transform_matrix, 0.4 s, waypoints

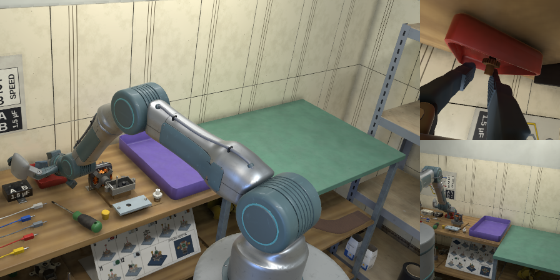R 897 -128 39, 87 -14 -48, 16 99 0, 30. Camera -208 717 930, 44 -76 -48, -82 -55 12
matrix: -0.474 0.156 0.866 0.897 0.071 0.988 -0.139 -0.128 -0.877 -0.004 -0.480 0.039; gripper: 0.030

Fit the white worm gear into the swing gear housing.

matrix: -0.468 0.156 0.870 0.889 0.070 0.988 -0.140 -0.134 -0.881 -0.004 -0.473 0.079
